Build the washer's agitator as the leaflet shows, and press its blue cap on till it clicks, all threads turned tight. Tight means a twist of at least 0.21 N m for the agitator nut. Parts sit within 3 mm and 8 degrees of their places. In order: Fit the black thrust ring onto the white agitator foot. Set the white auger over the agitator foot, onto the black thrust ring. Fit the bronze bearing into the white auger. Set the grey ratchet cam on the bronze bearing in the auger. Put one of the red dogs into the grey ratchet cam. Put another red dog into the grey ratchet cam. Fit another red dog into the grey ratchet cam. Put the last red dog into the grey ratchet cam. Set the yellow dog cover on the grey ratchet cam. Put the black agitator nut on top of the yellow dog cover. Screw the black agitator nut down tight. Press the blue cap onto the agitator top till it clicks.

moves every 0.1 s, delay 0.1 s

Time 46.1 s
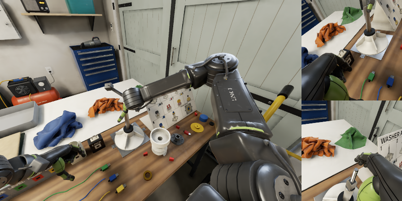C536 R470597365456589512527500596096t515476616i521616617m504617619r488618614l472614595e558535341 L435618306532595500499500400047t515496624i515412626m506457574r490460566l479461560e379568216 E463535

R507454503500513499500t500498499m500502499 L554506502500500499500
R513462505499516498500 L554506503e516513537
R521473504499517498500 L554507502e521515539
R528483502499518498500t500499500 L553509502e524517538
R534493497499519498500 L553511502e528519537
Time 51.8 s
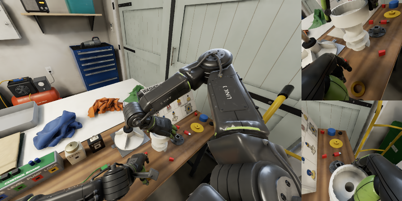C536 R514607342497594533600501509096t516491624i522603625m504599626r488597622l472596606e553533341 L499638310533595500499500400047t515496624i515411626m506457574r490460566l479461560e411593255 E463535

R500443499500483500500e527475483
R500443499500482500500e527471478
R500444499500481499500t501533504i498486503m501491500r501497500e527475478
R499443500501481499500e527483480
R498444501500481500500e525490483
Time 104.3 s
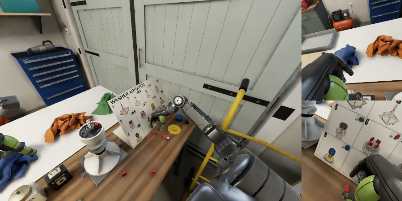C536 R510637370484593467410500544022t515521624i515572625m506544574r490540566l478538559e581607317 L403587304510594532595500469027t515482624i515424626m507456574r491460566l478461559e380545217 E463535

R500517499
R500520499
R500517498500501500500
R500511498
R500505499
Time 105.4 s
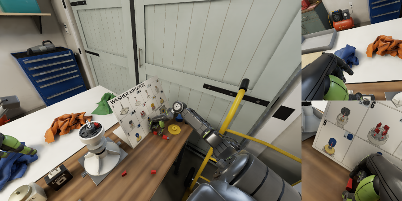C536 R510647370484593467411500545020t515522624i515571625m506544574r490540566l478538559e580610314 L403587304510594532595500469028t515483624i515424626m507456574r491460566l478461559e380545217 E463535

Rt500504500i500495500 L518502501497513501500
Ri500495500 L526503502496519502500
Rt500503500i500495500 L533504503496524503500
Rt500504500i500495500 L539505504495527504500
Rt500503499i500497499 L541506504495529504500e505497515
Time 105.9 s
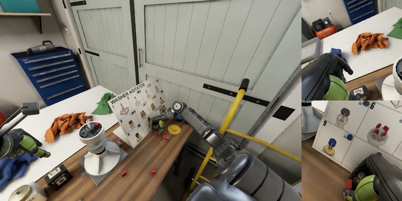C536 R510647370484593467411500545011t515528624i515563626m506544574r490540566l478538559e580610314 L414589305515596522583500444030t515484624i515422626m507456574r491460566l478461559e380545219 E463535

Rt500508498i501492497m500500498r500500498l501501498 L541506504495529505500
Rt501513496i502487495m500500497r500500497 L541505503496529505500
R500498499t501514496m500500497r500500497l501501497 L541505503497529505500
R500493499501499500500t501514496i502487496m500500497r500500497 L541506503498528506500
R500486498501498500500m500500497r500500497l500500498 L541506503498528507500e511498524
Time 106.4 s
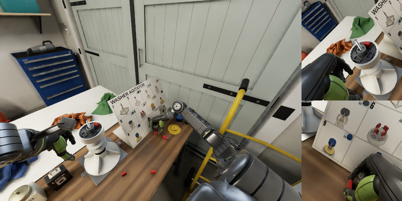C536 R510646370484593467411500545008t515529624i515561625m507544572r490540563l479540557e580610314 L438593308512599505538500408030t515484624i515422626m507456574r491460566l478461559e383545229 E463535

R499475499500495500500m500500497r500500497l500500498 L541506503499529507500e513496524
R499464499500492500500m500500497r500500497l500500498 L541505502499529506500
R499455499500489500500 L541505502500528506500
R499448499500486500500m500500497r500501497l500501498 L541506502501528506500
R498445499500485500500 L542507502502529506500
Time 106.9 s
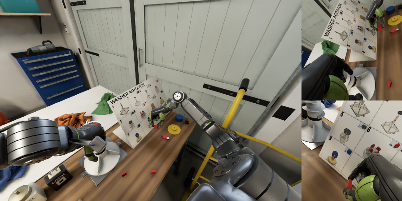C536 R510629370488593466405500532009t515530624i515561625m507544567r490540559l479540554e579605320 L460596309500600499486499401030t515484624i515422626m507456574r491460566l478461559e390543242 E463535

R496445497500484500500m500500497l500501498 L541508502503529506500
R491447495500483500500 L540510501503528506500
R486448494500483500500m500501498r499501499l500501499e478471526 L539512501504528506500e521503523
R479452491499484499500e480465525 L537515501505529506500
R473456488500484499500e478464523 L535518500505529505500
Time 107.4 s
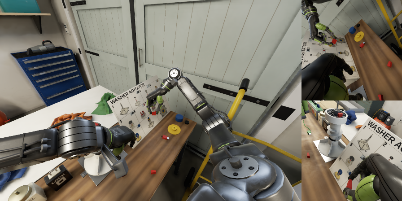C536 R505601368499593464400500502009t515530624i515561625m507545563r490542556l478542551e570592333 L481602311490599507437499422030t515484624i515422626m507456574r491460566l478461559e400545255 E463535

R465462485500484500500e473467520 L533523499505528504500
R459469483500484501500e468471517 L529526500506528503500
R455476482500484501500e462476514 L526529500507529503500
R452483481500484501500e457480511 L523532499507529502500
R450487479500483500500e453481507 L520535499507528501500
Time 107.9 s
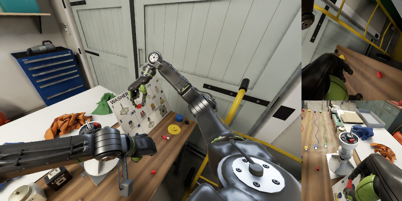C536 R485585361511593465404500472009t515530624i515561625m507545563r490542556l478542551e555575343 L498616312490597523406499465030t515484624i515422626m507456574r491460566l478461559e410552264 E463535

R450489478500484500500e451481504 L516536500508527501500e510533506
R449491479500484500500e447483499 L512534499507524501500e507545501
R449492479500484501500 L509530499505519500500e507548498
R449493478501484501500 L506523499504513500500e505537496
R451494478501484500500 L503515498503508500500e503524496
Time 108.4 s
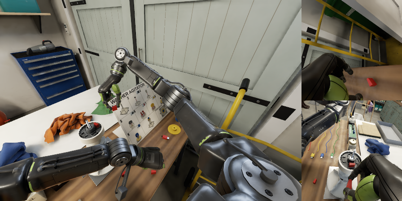C536 R459581350520593470417500444009t515530624i515561625m507545563r490542556l478542551e528566344 L506634313502594535400500506030t515484624i515422626m507456574r491460566l478461559e415571266 E463535

R454500477500484500500 L501507498
R458505476500485500500e445477473 Le500504499
R469512479501487500500
R479515483501490501500
R489516487500494501500 L501499499
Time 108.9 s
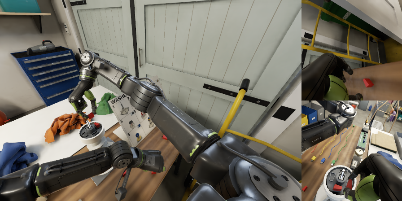C536 R438584340528593477435501424009t515530624i515561625m507545563r490542556l478542551e499555332 L507637313504593536401500511030t515484624i515422626m507456574r491460566l478461559e417578266 E463535

R497512492500497500500
R501506496
hold
R501499498
hold
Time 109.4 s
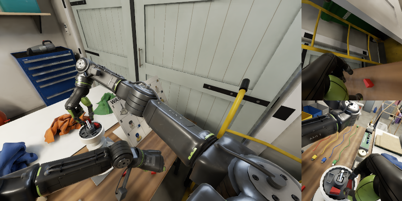C536 R436588337529593478439500421009t515530624i515561625m507545563r490542556l478542551e495557329 L507637313504593536401500511030t515484624i515422626m507456574r491460566l478461559e416578266 E463535

hold
hold
hold
R502500497
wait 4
R499500497
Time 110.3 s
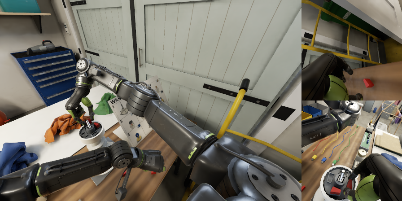C536 R437588337529593478439500421009t515530624i515561625m507545563r490542556l478542551e496558330 L507637313504593536401500511030t515484624i515422626m507456574r491460566l478461559e416578266 E463535

R497502496
R497503495
R498503496
R499503497501501500500
R499503497
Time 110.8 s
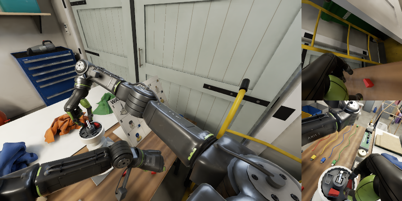C536 R435590336529593478439500421009t515530624i515561625m507545563r490542556l478542551e495558329 L507637313504593536401500511030t515484624i515422626m507456574r491460566l478461559e417578266 E463535

R500503497
R500502497
R500502498
R500501498
R500501497
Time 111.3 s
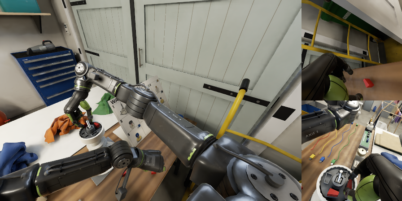C536 R434592336529593478438501422009t515530624i515561625m507545563r490542556l478542551e495559329 L507637313504593536401500511030t515484624i515422626m507456574r491460566l478461559e416578266 E463535

R500501497
hold
R501500498
R501501498
R501502498
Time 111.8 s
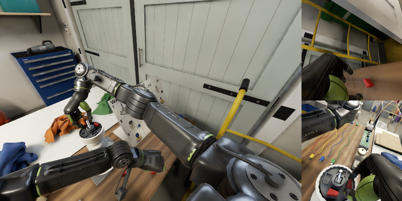C536 R434593336529593478438501422009t515530624i515561625m507545563r490542556l478542551e495560329 L507637313504593536401500511030t515484624i515422626m507456574r491460566l478461559e416578266 E463535

R501502498
R501502498
R501503498
R501499498
hold
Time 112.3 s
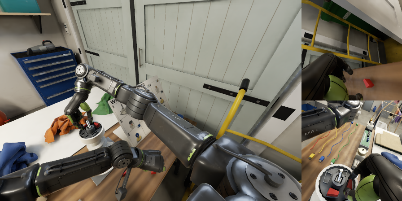C536 R434593336528593478438501422009t515530624i515561625m507545563r490542556l478542551e495561329 L507637313504593536401500511030t515484624i515422626m507456574r491460566l478461559e416578266 E463535

hold
hold
hold
hold
R500499498t501508498i501493498 L500504499t500495500i500505500
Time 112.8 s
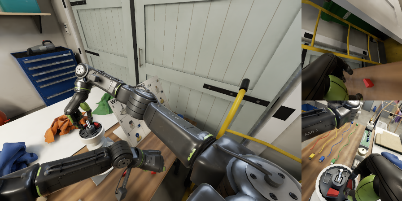C536 R434593336529593478438501422009t515530624i515561625m507545563r490542556l478542551e495561329 L507637313504593536401500511030t515484624i515422626m507456574r491460566l478461559e416578266 E463535

Rt500501500i500499500 L500510499e501515496
Rt500498500i500502500 L500517499t500495500i500505500e503523494
Rt500496500i500504500 L500520499t500496500i500506500e503516496
Rt500491500i500510500m500500502r500499502l500499501 L500516499t500496500e502507498
R501498498t500489500i500512500m500498504r500500504l501498503 L500511499t500496500i500506500e502504499
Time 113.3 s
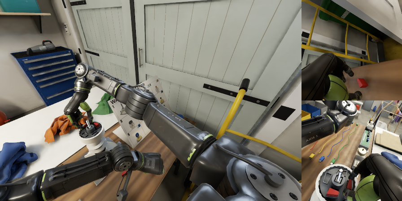C536 R434593336529593478438501422013t515527624i515564625m507545563r490542556l478542551e495560329 L507644313504593536401500511021t515479624i515428626m507456574r491460566l478461559e418584264 E463535

R501494498500501500500t500493500m500500506r500499503l501497504 L500505499t500496500i500506500
R501489498500504500500m499500506r500499506l501499505 Lt500496500i500506500
R501482498500509500500m499500506 Lt500496500i500506500
R501476499500514501500m500499505r500500504l501499503 Lt500496500i501506500
R502471500500520501500l500500502 Lt500496500i501506500
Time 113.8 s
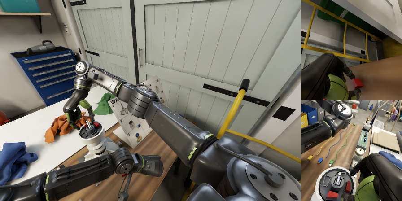C536 R434589336527593476433501426028t515517624i515576625m506544571r490540563l479539557e498560331 L507647313504593536401500511011t515473624i515437626m507456574r491460566l478461559e418585264 E463535

R504469500500525500500r500500502l500500502 Lt500495499i501506498
R506470501500527500500 Lt500490497i501510496m500500497r499500498l501500498
R508471502500528500500 L500499498t501485495i502514494r500500497
R511474504500529500500e537499514 L500493498i502513495m500500497r500500497l501500497
R515476506499529500500e537497513 L500485499500501500500t502485496i503514496m500500497r500500497
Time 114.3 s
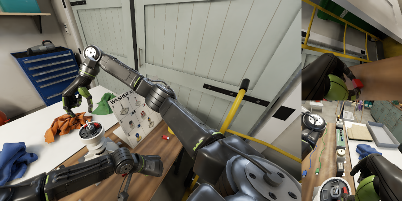C536 R436574337514594468408501462028t515517624i515576625m507543574r490540566l478539559e513561340 L507647313504593536401500511009t515472624i516440625m507456572r490460564l479461558e418585264 E463535

R518480509499528501500e539497511 L498473499500502500500m500500497r500500497l500500498
R521483510500528500500e538499508 L496463499500504500500m500500497r500500497l500500498
R523486511500528500500e538498506 L492453500501505500500e496486502
R524490512500528500500 L489448500500507500500i501515494m500500497r500499497l500499498e488475500
R525493512500528500500 L483447500500508500500
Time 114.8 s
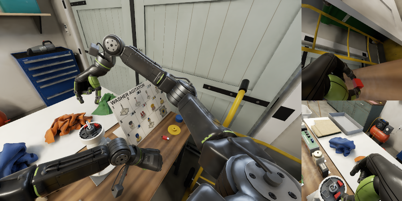C536 R444566341498594465400501508028t515517624i515576625m507543574r490540566l478539559e534560345 L505635314505593536401500515008t515471624i517440626m507456568r490460560l479460555e415579264 E463535

R526493512500528500500 L481446501500508500500m500500497l500499498
R526495512500528500500 L476449501500508500500i502514495r499499498l500499498
R525496512500528499500 L471453502500508500500
R525496512500528499500 L465458503500508500500m500499499r499499499l500499499
R525495512500528500500 L459464503500508500500e486485490
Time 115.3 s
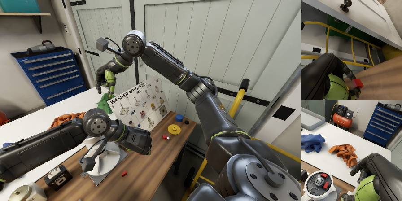C536 R458562350479594472421500561028t515517624i515576625m507543574r490540566l478539559e552558345 L493605315511593535405500531008t515471624i516440625m507456564r490459556l478459551e407565262 E463535

R526495512500529500500e521492496 L454471504500508500500
R525496511500529499500 L450476505499508500500
R525495511500528500500 L448479505500508500500
R524497511500527500500 L446484505500508501500
R522496511500524499500 L446485506500508501500
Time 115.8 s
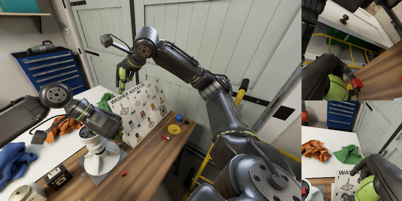C536 R471560358468594487463500593028t515517624i515576625m507543574r490540566l478539559e562555344 L469589318517593533411501545009t515471624i516440625m507455563r490458556l478458551e400560256 E463535

R518496508500520499500 L447486506500507501500
R513497505500515499500 L449491507500507500500
R508498503500510500500 L452497509500507501500
Re499500500 L461505510500507501500e508494509
R501499499 L472512510500505501500e510497511
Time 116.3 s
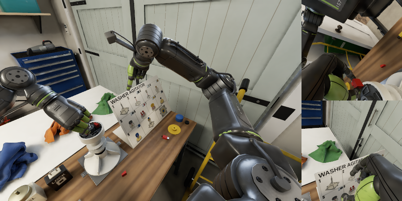C536 R480559363466594498494500600028t515517624i515576625m507543574r490540566l478539559e564553343 L444584321522593531417501556009t515471624i516440625m507455563r490458556l478458551e399558254 E463535

L484514508500503501500t503485496r500499500e509500509
L493512504
L498506501500501501500
hold
hold
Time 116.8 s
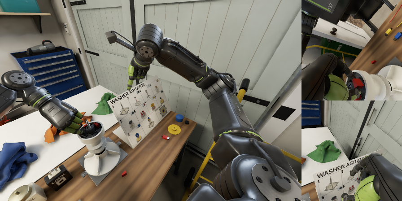C536 R480559363466594498496501600028t515517624i515576625m507543574r490540566l478539559e564553343 L434589326524593529421501562009t517472624i516440625m507455563r490457556l478458551e402557257 E463535

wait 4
R499499499
hold
hold
hold
R500498498 L501500499
L503501499500501500500
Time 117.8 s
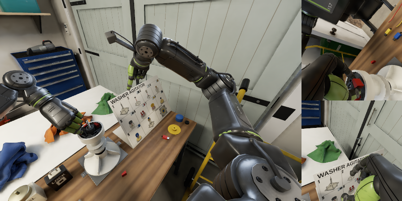C536 R480559363466594498496501600028t515517624i515576625m507543574r490540566l478539559e564553343 L434589326523593529421500562009t517472624i516440625m507455563r490457556l478458551e402557258 E463535

L505502499501502500500
L505502499501503500500
L503502499
L503502499500501500500
L503502499
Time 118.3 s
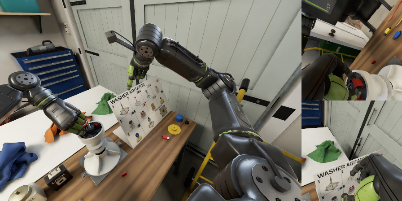C536 R480559363466594498496501600028t515517624i515576625m507543574r490540566l478539559e564553343 L436591326524593529423500564009t517472624i516440625m507455563r490457556l478458551e403558259 E463535

L502501499
L502501499
L502501499
L502501499
hold
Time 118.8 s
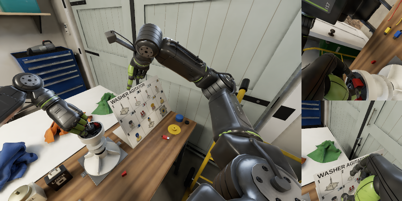C536 R480559363466594498496500600028t515517624i515576625m507543574r490540566l478539559e564553343 L437592327524593529424500565009t517472624i516440625m507455563r490457556l478458551e404559259 E463535

L501500499
L500501498
L500502498
L499502498
L499502498t500485496
